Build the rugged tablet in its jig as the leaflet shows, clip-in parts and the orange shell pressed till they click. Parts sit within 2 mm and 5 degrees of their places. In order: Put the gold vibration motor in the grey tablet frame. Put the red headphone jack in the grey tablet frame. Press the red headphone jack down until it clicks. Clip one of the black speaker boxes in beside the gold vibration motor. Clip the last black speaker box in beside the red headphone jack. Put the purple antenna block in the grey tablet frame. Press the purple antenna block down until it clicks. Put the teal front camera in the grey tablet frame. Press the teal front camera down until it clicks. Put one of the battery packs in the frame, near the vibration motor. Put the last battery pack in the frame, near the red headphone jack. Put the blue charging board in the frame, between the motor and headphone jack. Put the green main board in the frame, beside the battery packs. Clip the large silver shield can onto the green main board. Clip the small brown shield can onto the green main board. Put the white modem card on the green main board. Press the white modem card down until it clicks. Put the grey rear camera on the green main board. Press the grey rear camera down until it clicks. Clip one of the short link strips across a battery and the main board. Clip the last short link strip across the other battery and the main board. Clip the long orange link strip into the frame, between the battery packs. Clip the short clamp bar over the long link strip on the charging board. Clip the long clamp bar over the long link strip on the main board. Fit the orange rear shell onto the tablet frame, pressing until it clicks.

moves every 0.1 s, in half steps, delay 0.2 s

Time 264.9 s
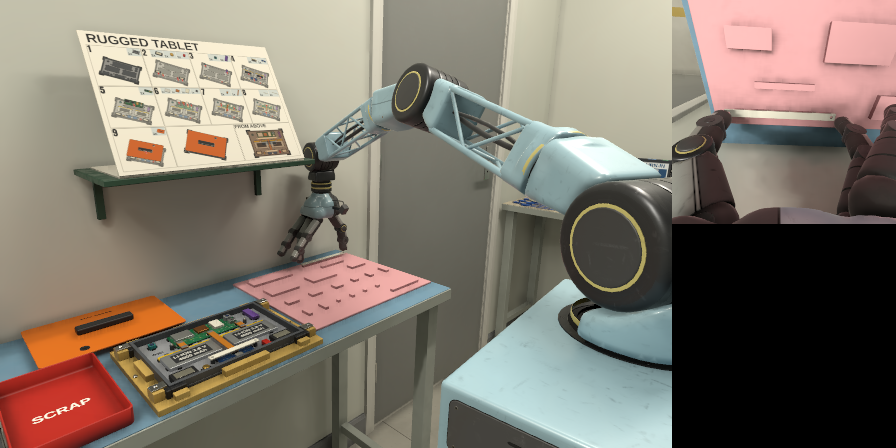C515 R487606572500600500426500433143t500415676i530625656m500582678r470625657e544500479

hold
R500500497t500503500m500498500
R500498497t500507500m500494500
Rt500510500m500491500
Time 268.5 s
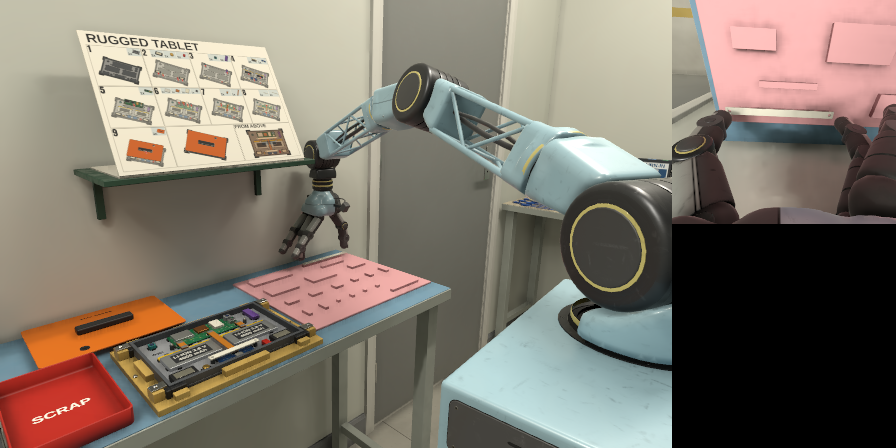C515 R488604573500600500426500433143t500416676i530625657m500582678r470625657e544500479

hold
hold
hold
R501502498t500505500m500496500
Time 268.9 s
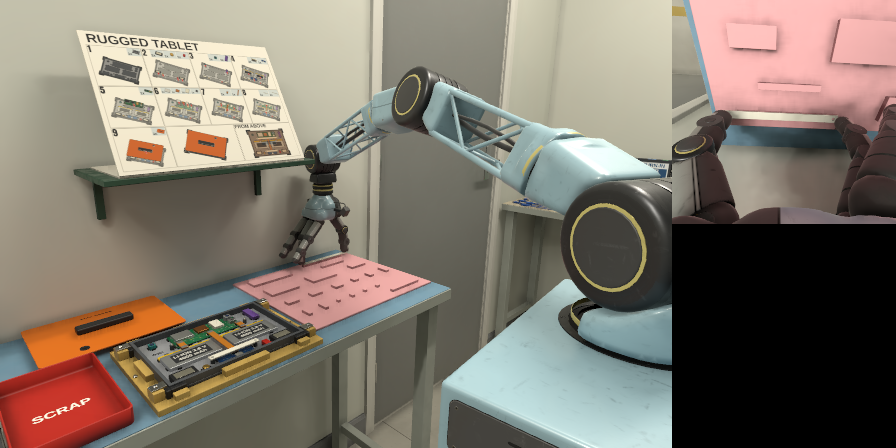C515 R488607574500600500426500433144t500415676i530625657m500582678r470625657e544501479

R501500498t500509500m500492500
Rt500512500m500489500
Rt500502501i500499501m500496502r500499500
Rt500502502i500495504m500494503r500496503
R500500500t500505502i500493506m500488503r500493506
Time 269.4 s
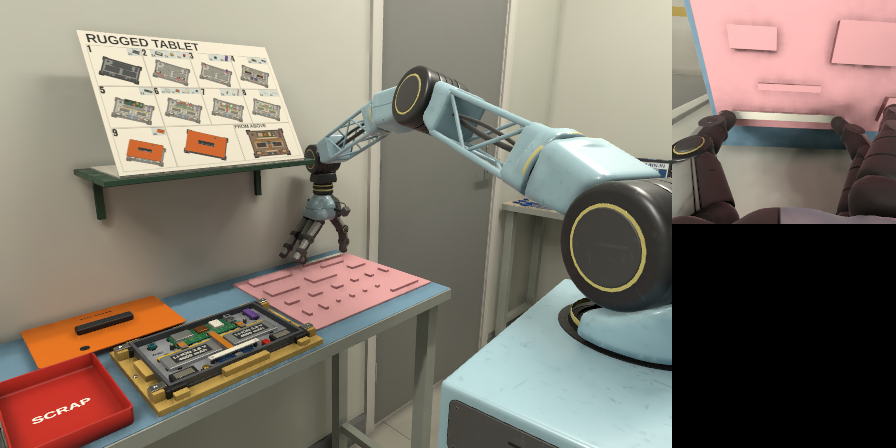C515 R489606573500600500426500433132t500422675i530625657m500577677r470625657e544500479

R500500500t500508502i500493506m500486502r500492506
R500496500t500508501i500492506r500492506
R501484498i500492506r500492506
R502466497i500492506r500492505
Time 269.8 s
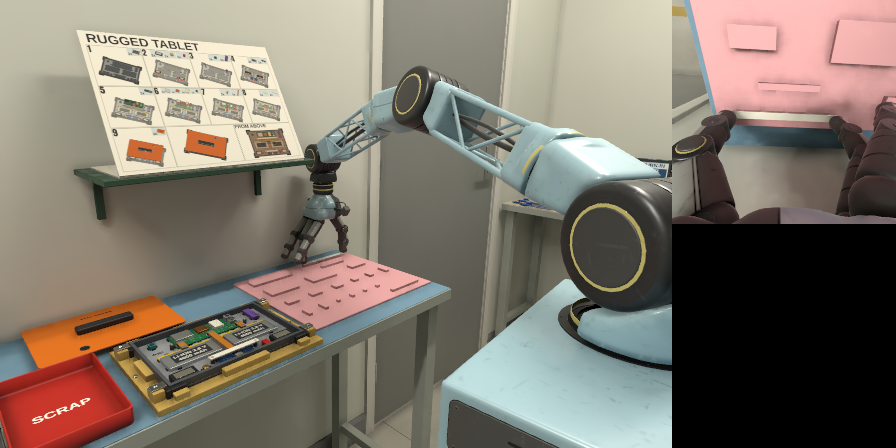C515 R489606573500600500426500433128t500422677i530617663m500574679r470615664e545500479

R506452482t500506500i500492505m500494500r500492505
R506448460t500505500i500492505m500495500r500492505
R507462449t500496498i500515488m500508497r500516488
Rt500497498i500516489m500509498r500515490
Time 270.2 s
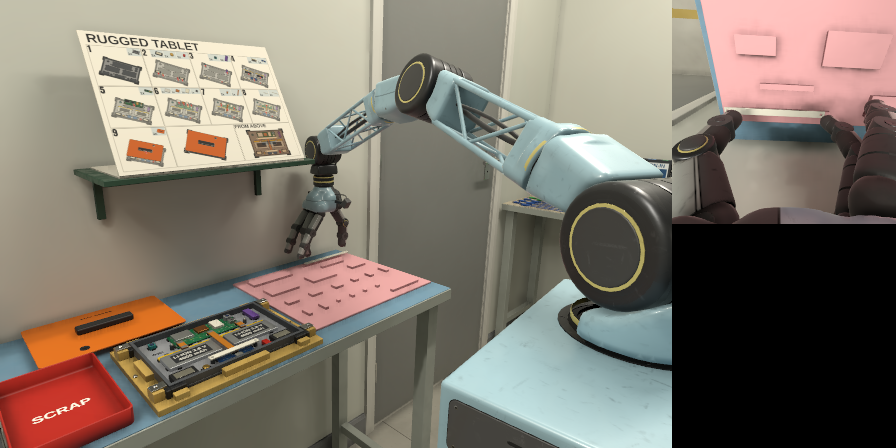C515 R489599571500600500426500433108t500430678i530608670m500561680r470607669e546495478

R501500491i500515489m500509498r500514490
Rt500499499i500506495r500507495
hold
Rt500501500i500501499m500499500
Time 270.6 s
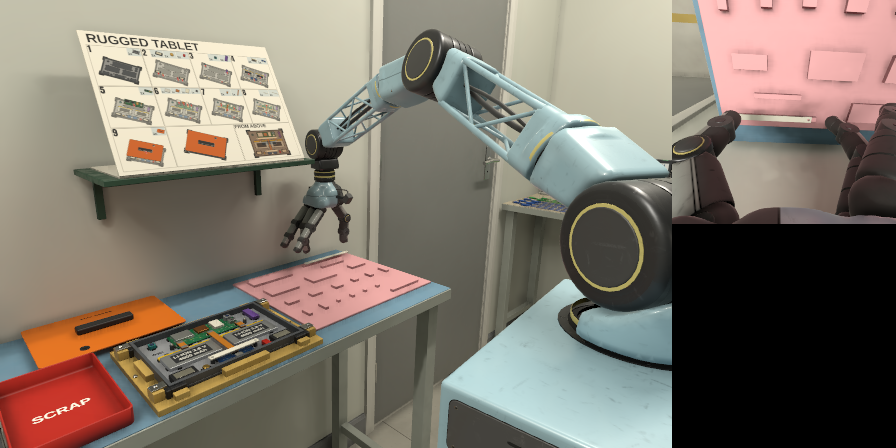C515 R490596566500600500426500433118t500428676i530624658m500570678r470623659e548485474

R500502507t500497500i500502498m500502500
R500502517t500494500m500506500
R501502530t500491500m500509500
R499508536t500489500m500511500
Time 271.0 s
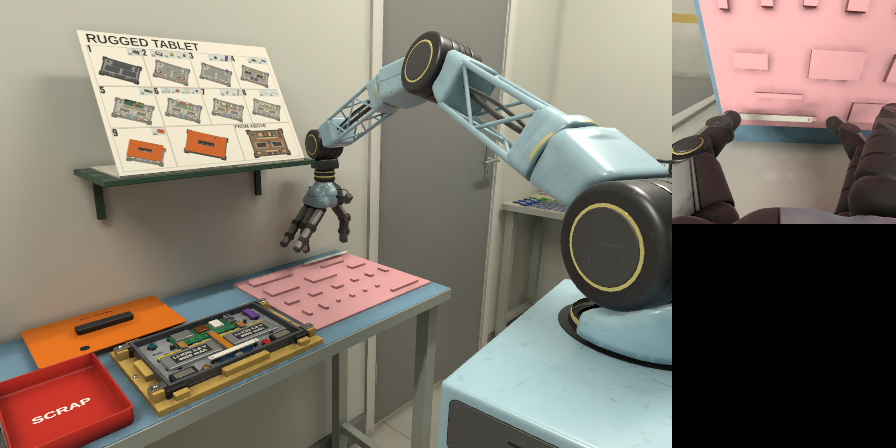C515 R490596567500600500426500433122t500426676i530623659m500572678r470624658e548487475

R498512533
R498518523m500504500
R501512513
R501506506
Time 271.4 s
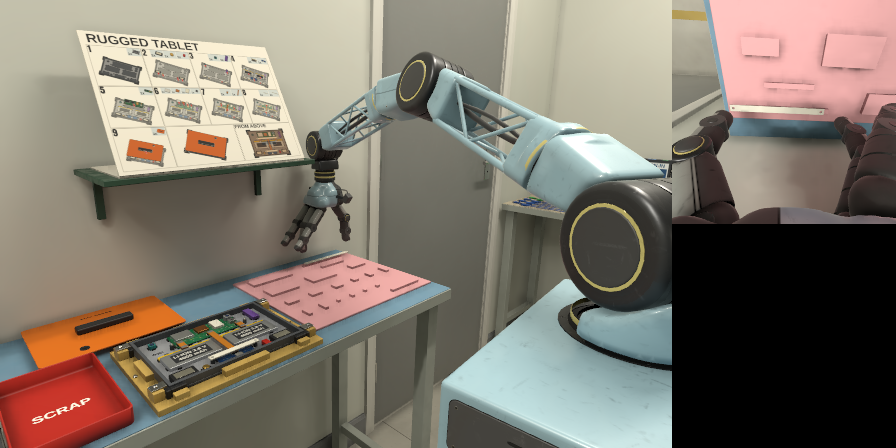C515 R490597573500600499426499433143t500416676i530623659m500582678r470623658e546494478

hold
hold
R500512500
R500522500
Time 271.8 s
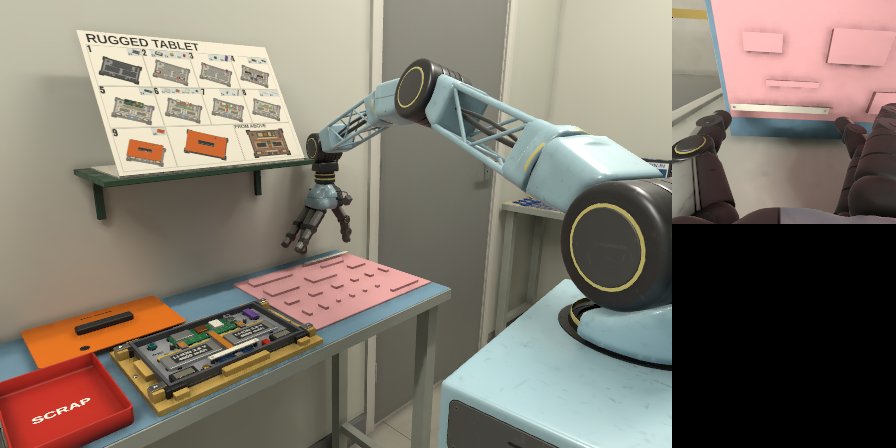C515 R490599574500600500426500433144t500415676i530623659m500583678r470623658e545497478

R500530500
R500532500
R500528500
R499520502
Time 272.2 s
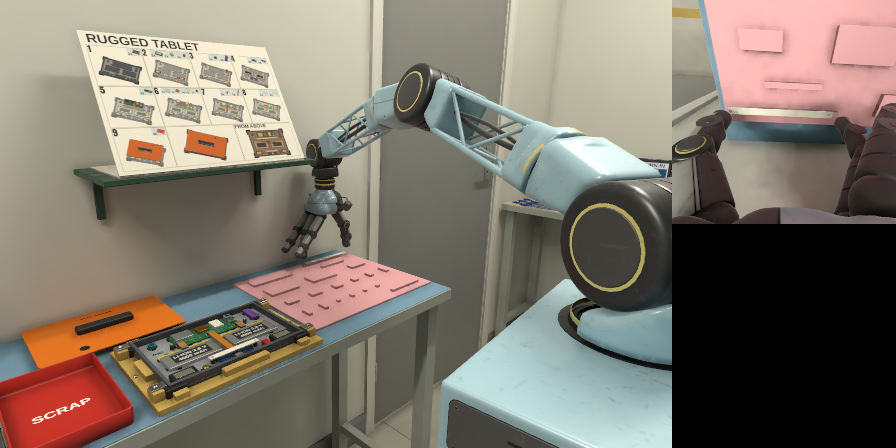C515 R490604574500600500426500433144t500415676i530623659m500583678r470623658e545499479

hold
R500504500
R500504500500498500500
R501504498m500499500
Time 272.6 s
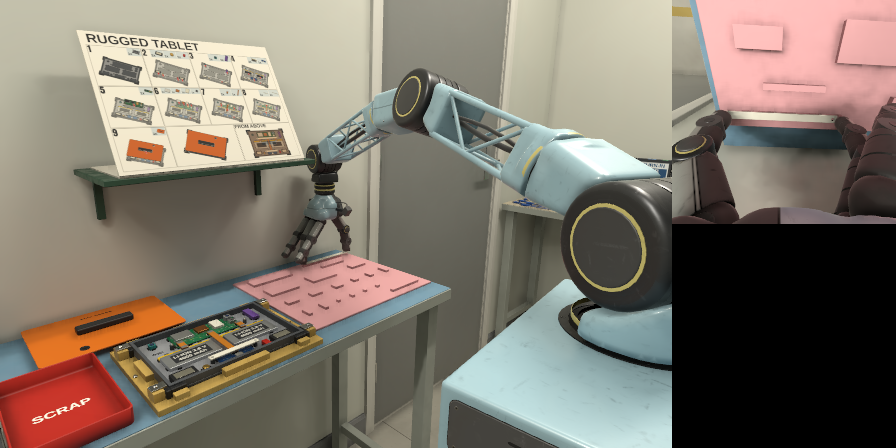C515 R490607575500600500426500433144t500415676i530623659m500583678r470623658e545501479

Rt500501500
hold
Rt500503500i500502498
Rt500506500
Rt500509500
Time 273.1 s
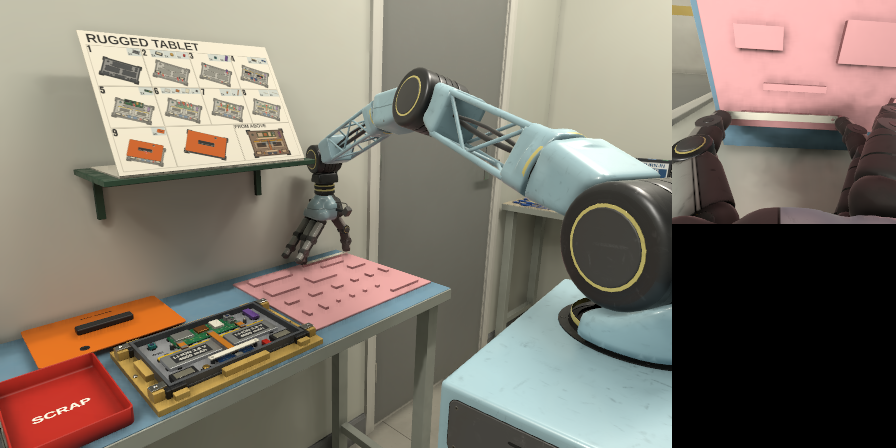C515 R490607575500600500427500432144t500416675i530622659m500583678r470623658e545501479

Rt500510501
Rt500501502i500502498m500493502r500500499
Rt500503503i500498501m500488503r500497502
Rt500504503i500495504m500486504r500494505
Rt500507502i500493505m500486503r500494505
Ri500495504m500486503r500495504
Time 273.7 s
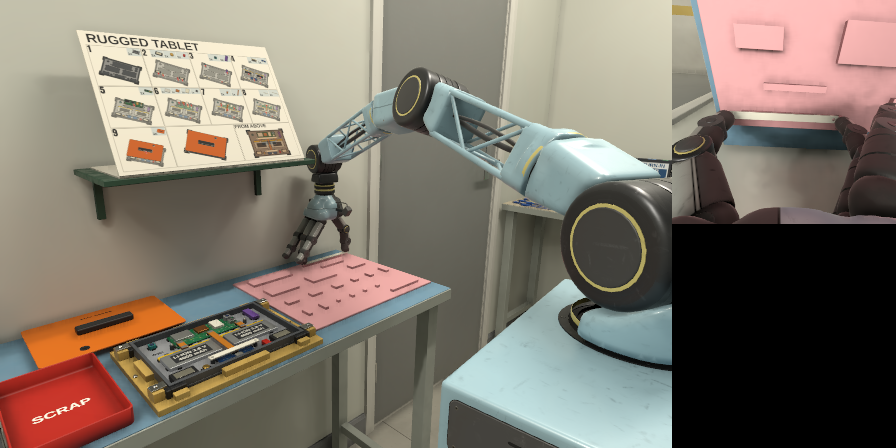C515 R490607574500600500427500432140t500419676i530621661m500582678r470620661e545501479

Ri500496503r500496503
R500504500r500496503
Ri500498501r500496502
R501500498
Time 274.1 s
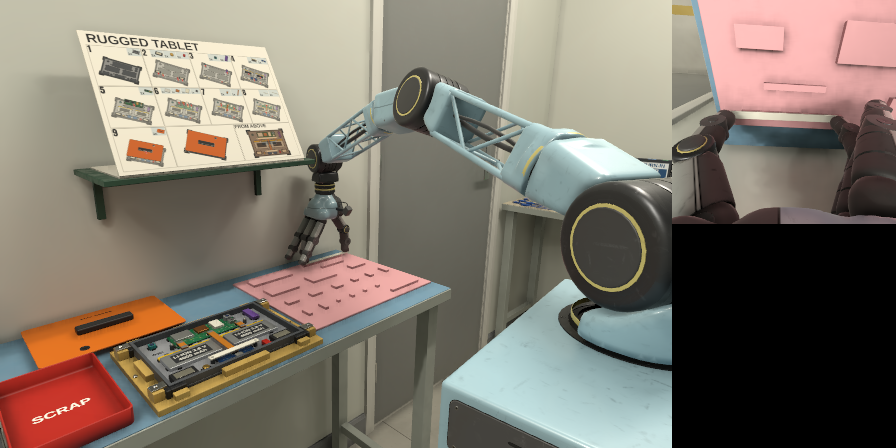C515 R490606575500600500427500432133t500420677i530610669m500576679r470612667e545501479

R501488498
R501470496i500497502r500494503
R502452480t500507500i500495503m500493500r500492505
R502446460m500495500r500492505
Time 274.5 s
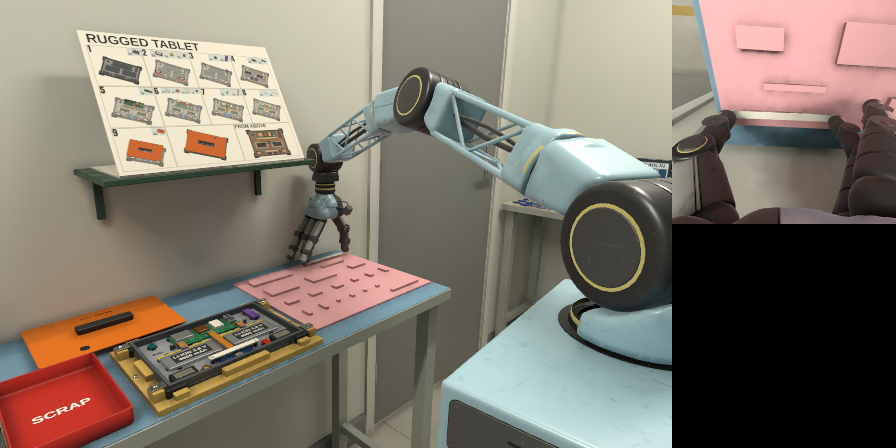C515 R490605575500600500427500432122t500424678i530608670m500569681r470608670e545499479

R505456435t500497498i500519485m500509497r500521485
R509470415t500498498m500508497
R514484419m500506498
R511492454t500503500i500505496m500496500r500505495
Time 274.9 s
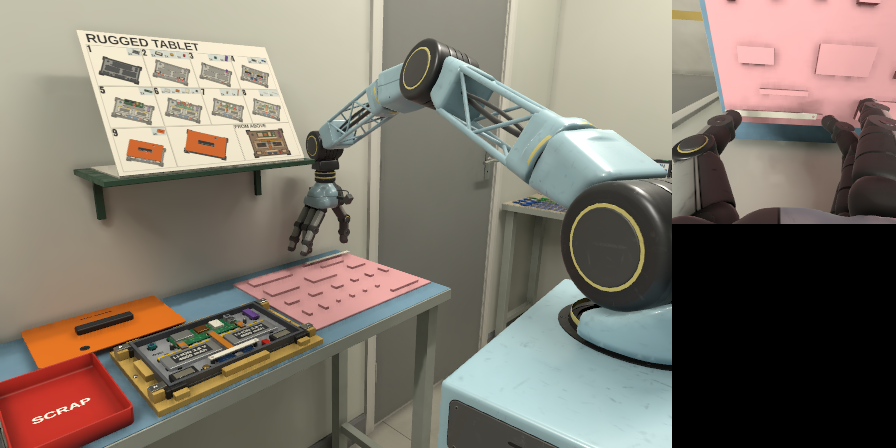C515 R490596567500600501427500432114t500428677i530607670m500566681r470605672e548486475

Rt500498500i500502498m500500499r500502498
Rt500499500m500501500
Rt500503500i500499501m500496500r500500501
R500498500500500500500t500500499i500501499m500501500r500501499
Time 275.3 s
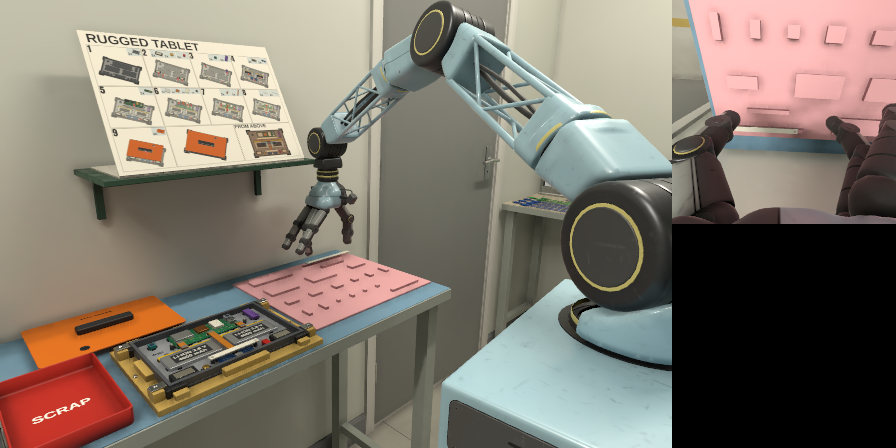C515 R492594556500600500427500432120t500427676i530624658m500570678r470623658e551475470

R499500509t500496500m500505500
R498500520t500491500m500510500
R497502539t500489500m500511500r500503497
R496506554r500504496
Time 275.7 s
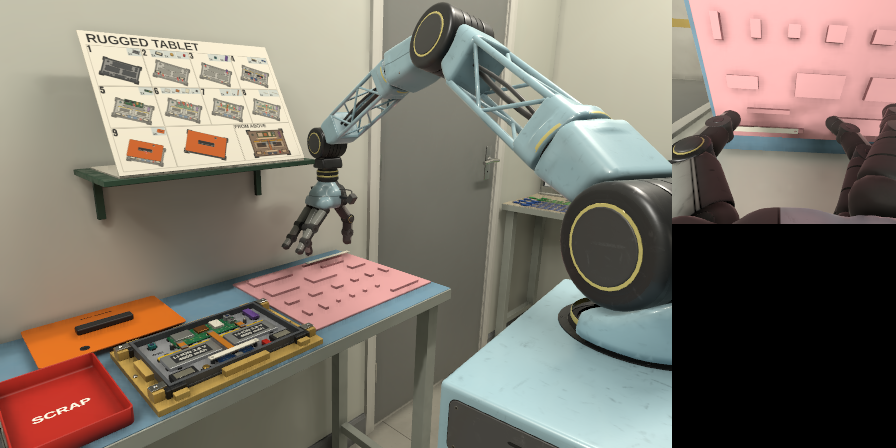C515 R492594557500600500427500432124t500425676i530624657m500573679r470622659e551476471

R493510561
R493514561
R494518550500500500500
R496522534
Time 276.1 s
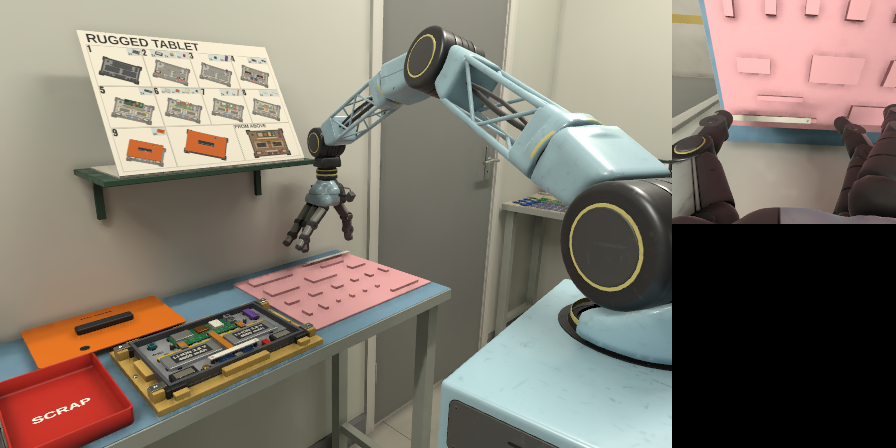C515 R491595567500600500427500432142t500416676i530625656m500582678r470622660e548486475

R497518518
hold
hold
R500502500
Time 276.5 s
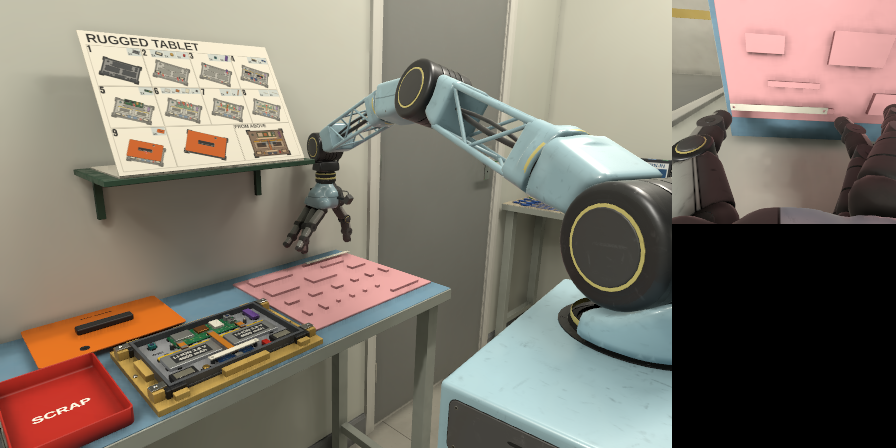C515 R490599575500600499427499432143t500416676i530625656m500582678r470622660e546498479

R500512500
R502520501
R503528500
R503530500
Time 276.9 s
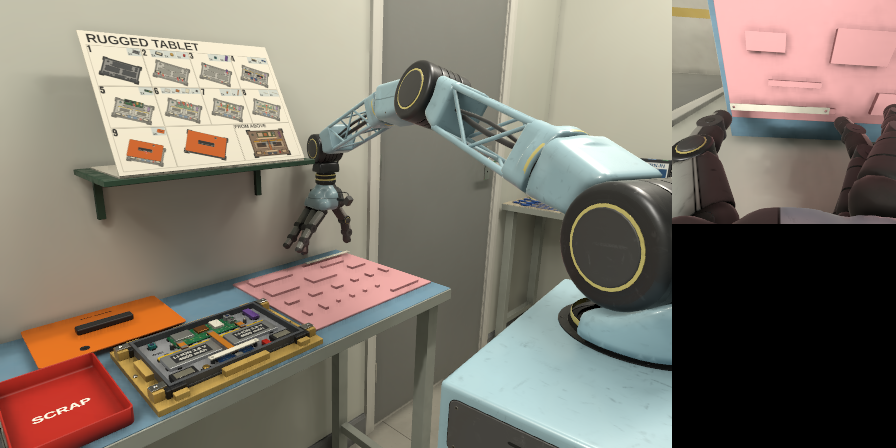C515 R491600575500600500427500432143t500416676i530625656m500582678r470622660e545499479

R500526500
R500518500502498501500
R500510500
hold
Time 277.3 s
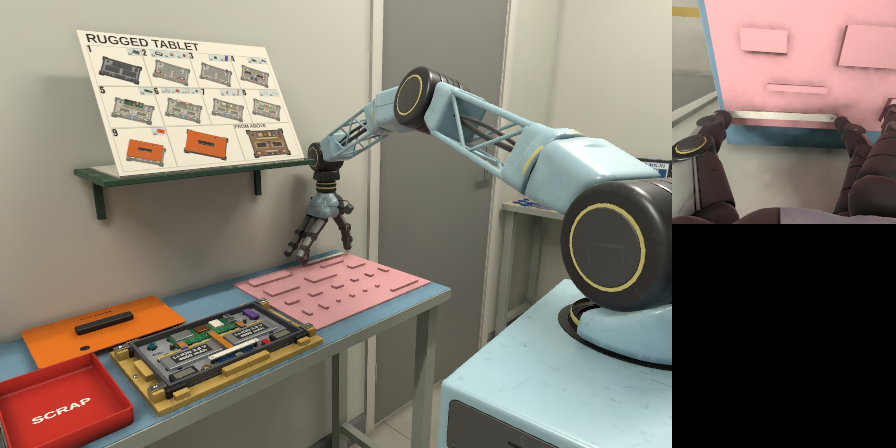C515 R491606575500600500427500432143t500416676i530625656m500582678r470622660e545501480

hold
Rm500499500
hold
hold
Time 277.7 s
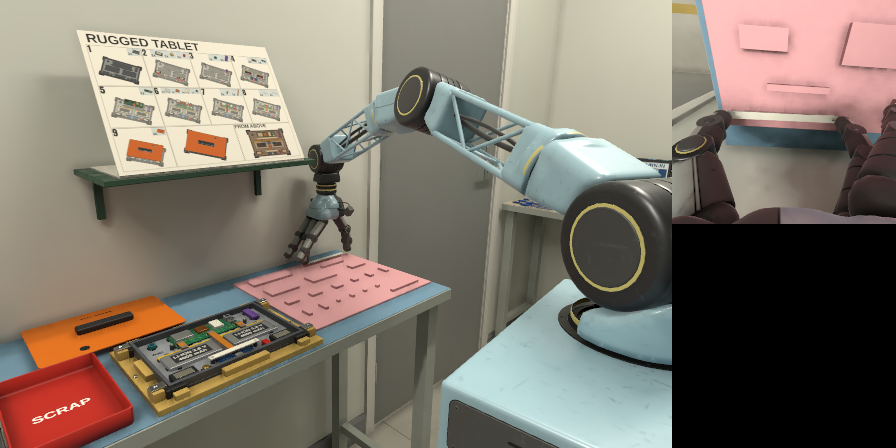C515 R491606575500600501427500431144t500415676i530625656m500583678r470622660e545501480

Rm500499500
hold
hold
hold
hold
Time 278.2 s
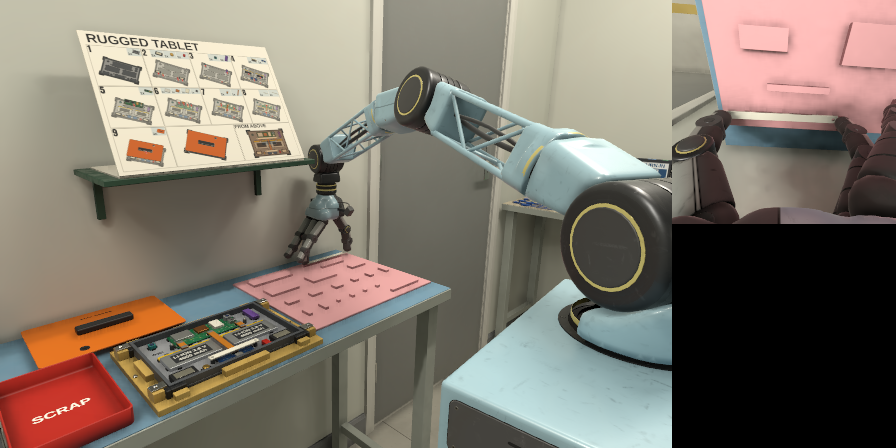C515 R491607575500600501427500431144t500415676i530625656m500583678r470622660e545501480

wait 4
Rm500498501
Rt500501501
hold
hold
Rt500502500
hold
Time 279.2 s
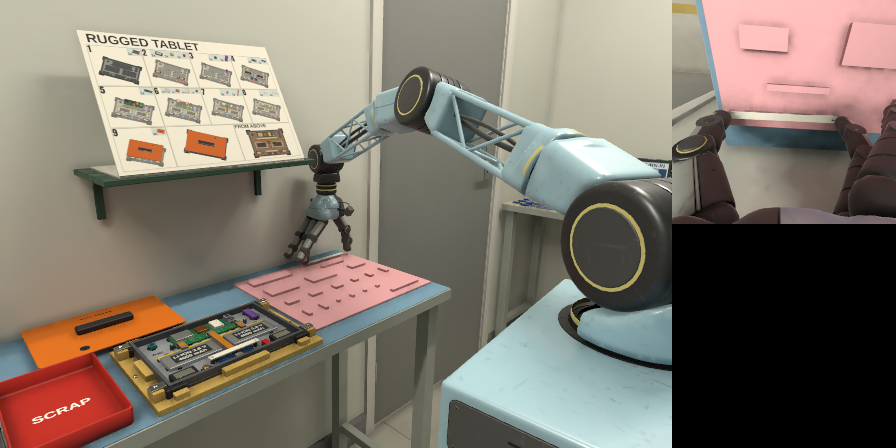C515 R491606575500600501427500431144t500415676i530625656m500582678r470622660e545501480

hold
hold
hold
hold
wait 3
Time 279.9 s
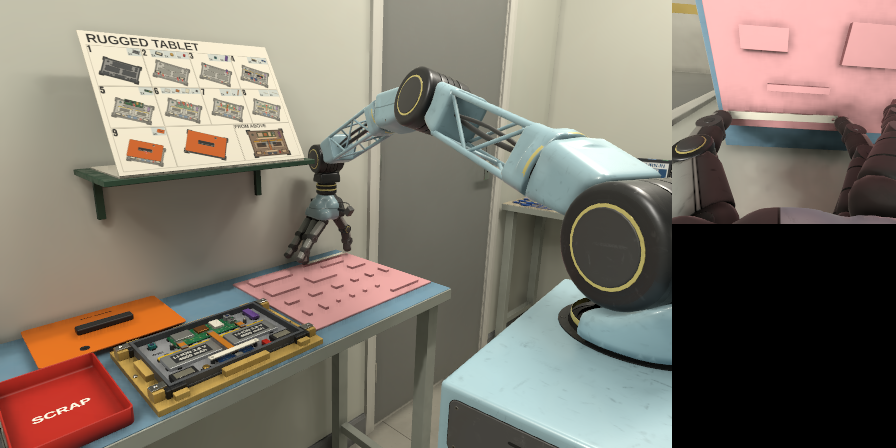C515 R491607575500600501427500431143t500416676i530625656m500582678r470622660e546501480

Rm500498500
Rt500501501
hold
hold
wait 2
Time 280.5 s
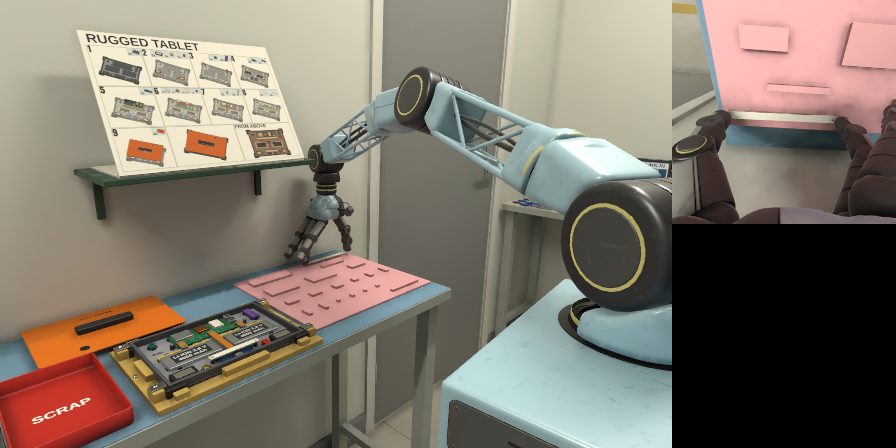C515 R491607575500600501427500431143t500415676i530625656m500582678r470622660e545501480

hold
Rm500499501
Rt500502500
Rt500503500m500496501r500503497
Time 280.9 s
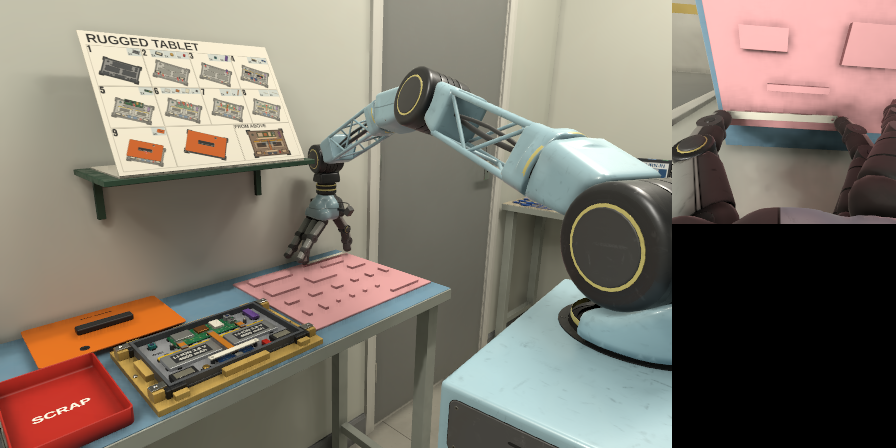C515 R491607575500600501427500431144t500415676i530625656m500582678r470622660e545501479

Rt500506500m500492500
Rt500509500m500489500
Rm500497501
Rt500503501i500498502m500495502r500503498
Rt500505502i500495504m500491503r500499501
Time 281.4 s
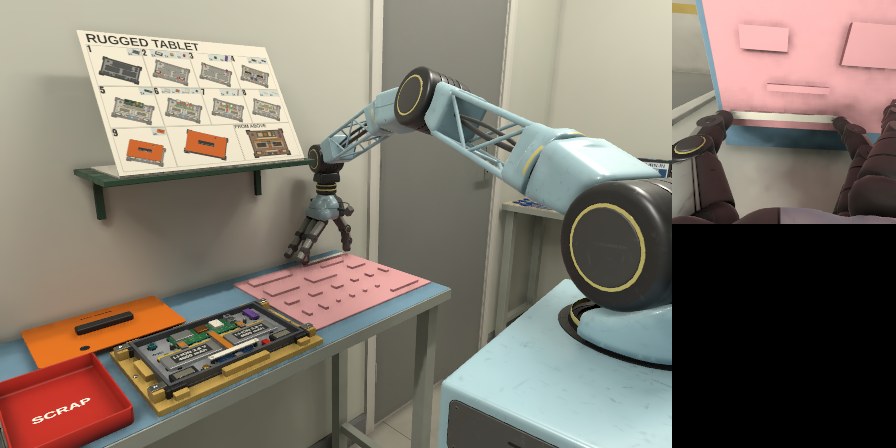C515 R491606575500600501427500431134t500420676i530625656m500577678r470621660e546501480

Rt500506502i500493506m500487502r500494505
Rt500507502i500492506m500487502r500492506
Ri500492506r500491507
Ri500492506r500493505
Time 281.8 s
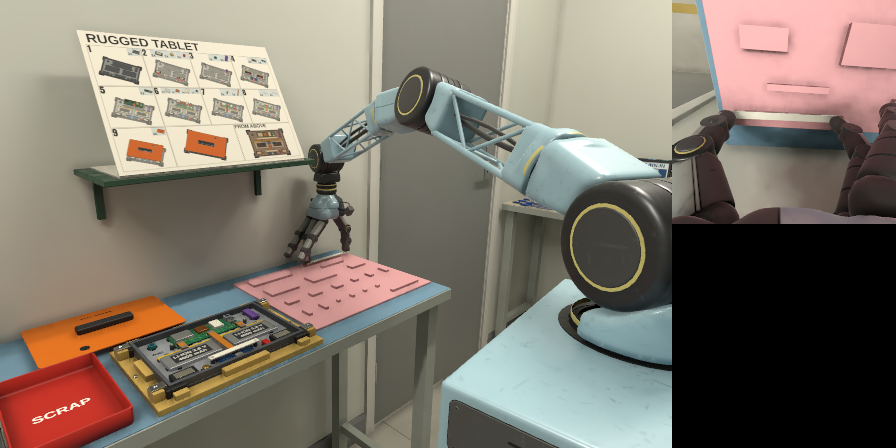C515 R491606575499600500427500431130t500421676i530621660m500575679r470620661e546501480

R500504500i500492505r500492505
R500502500i500492505
R501496498i500492505r500494504
R501480498i500492505r500493504
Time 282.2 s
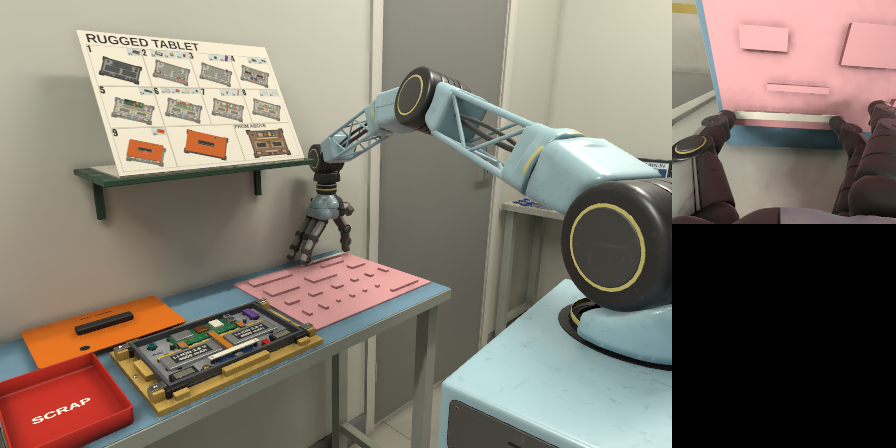C515 R491606575499600500427500431130t500421677i530611667m500575679r470610669e546501480

R501462491i500492504
R500448473i500492504r500497501
R499448450i500493503r500498501
R502460425r500497501
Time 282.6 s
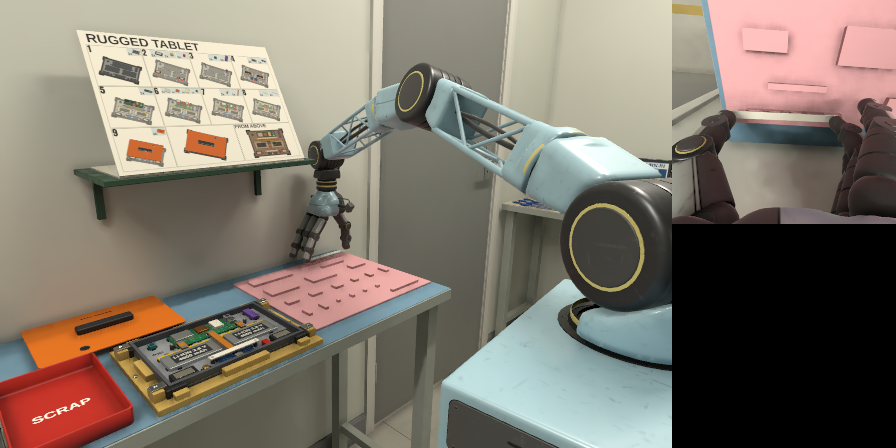C515 R491603575499600500427500431130t500421677i530601673m500575679r470601674e546498479

R510476407
R523488399
R533494398r500497501
R543498401
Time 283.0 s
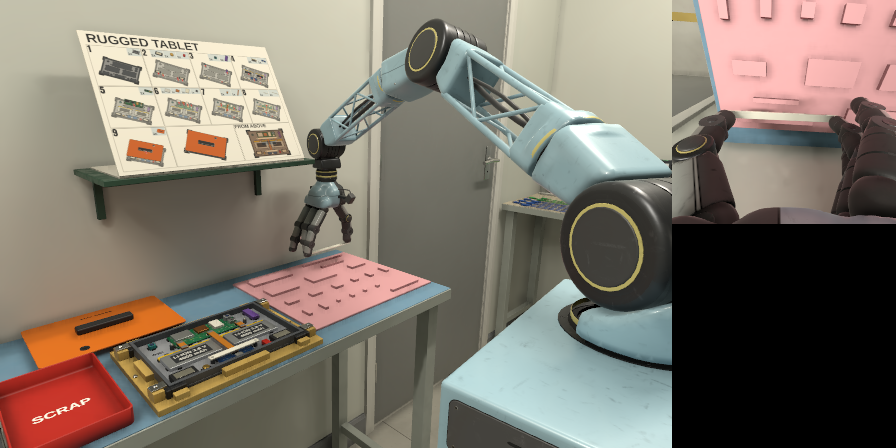C515 R492595560500600501427500431131t500420676i530595676m500575679r470598675e550478471

R545498402
R536498401
R519500398
R490500400
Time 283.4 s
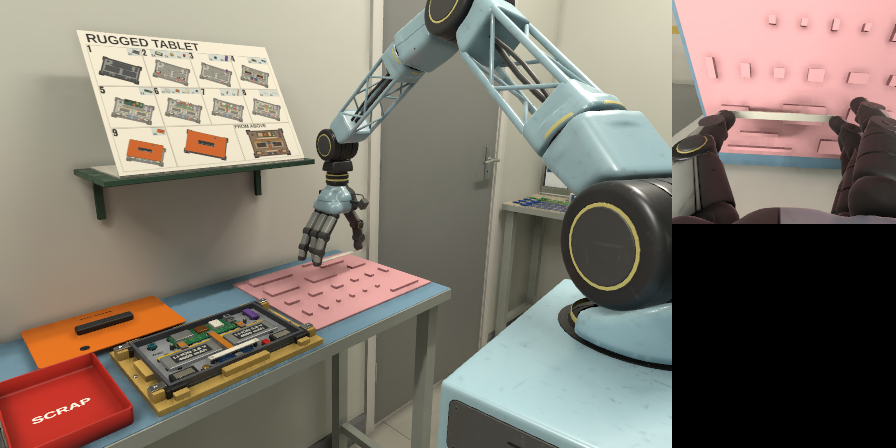C515 R500594539499600501427501431131t500420676i530595676m500575679r470595676e557460461

R461500406
R437500416
R422500423498502499500
R420500426
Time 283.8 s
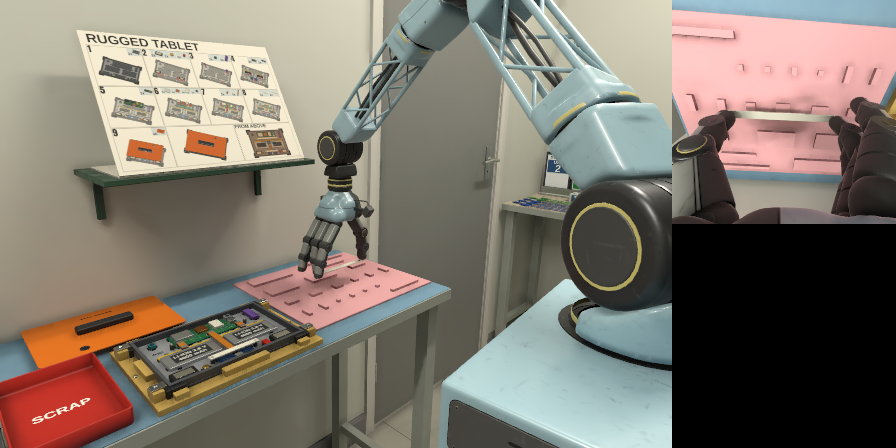C515 R497594516499600501427500431131t500420676i530595676m500575679r470595676e554448450

R420500426497500500500
R420498426
R419498428
R420500426
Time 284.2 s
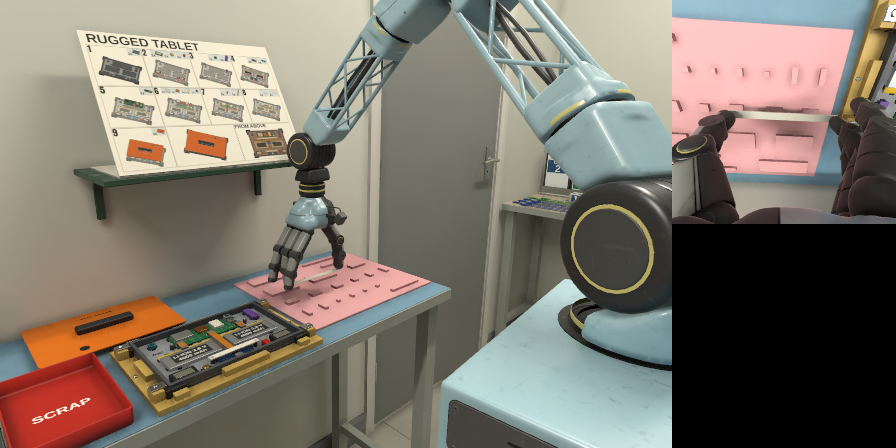C515 R483594503500600500427500432131t500420676i530595676m500575679r470595676e547447445

R420500426
R422500427
R423500426
R425500422
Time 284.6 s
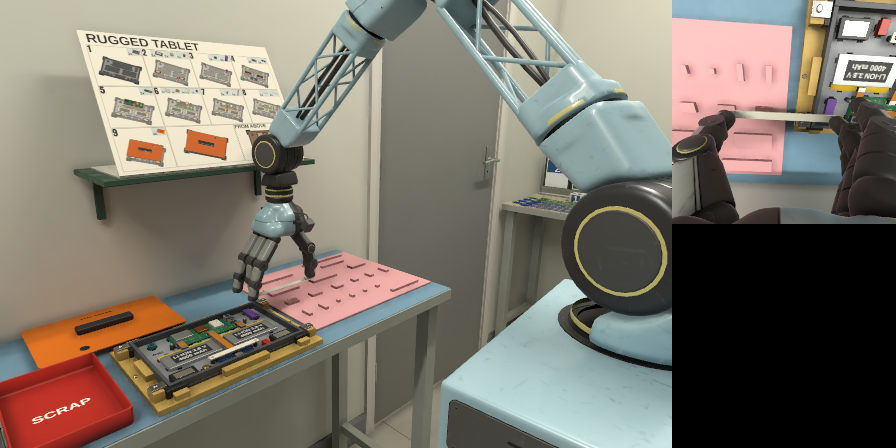C515 R464594485500600500427500432131t500420676i530595676m500575679r470595676e534447438

R427500419
R430502419
R436506420
R444510426
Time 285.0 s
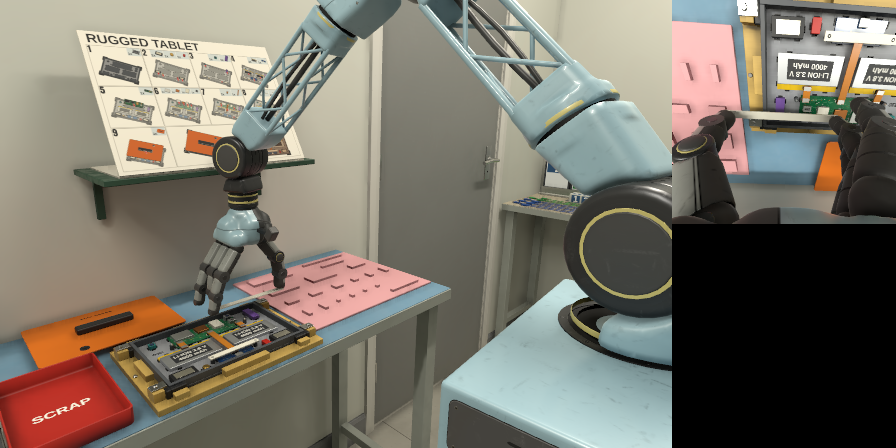C515 R448594469500600500427500432131t500420676i530595676m500575679r470595676e524448431

R455512439
R467518460499500502500
R479520478
R490512490
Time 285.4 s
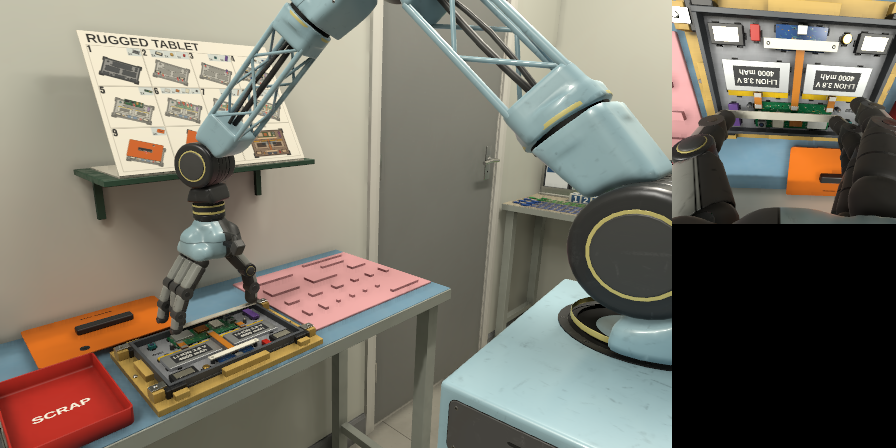C515 R437596454500600500427500432131t500420676i530595676m500575679r470595676e517449426

hold
hold
hold
R502510504500502500500
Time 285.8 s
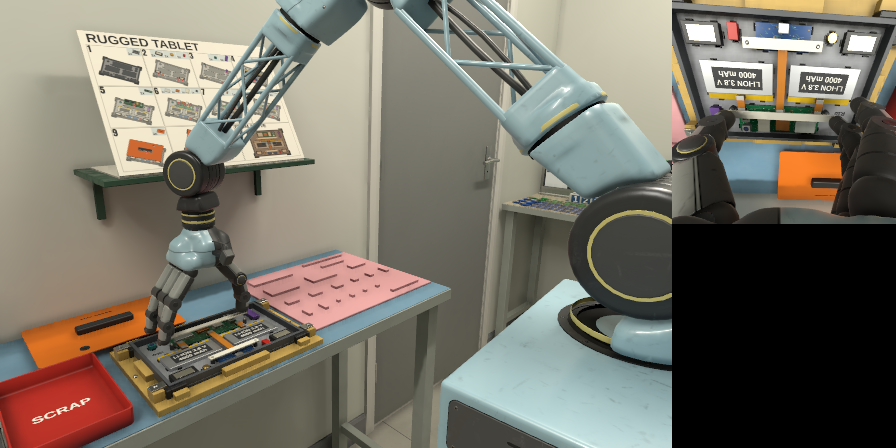C515 R435599452499600500427499432131t500420676i530595676m500575679r470595676e516450426

R502516504
R502520504
R500518503
R502516501
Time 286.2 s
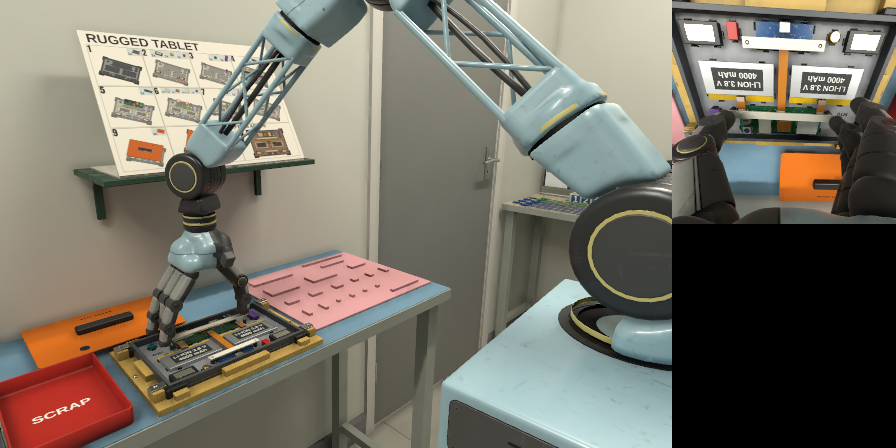C515 R435600453499600499426499433131t500420676i530595676m500575679r470595676e515451427

R500516500
R500524500
R502530501
R502530501
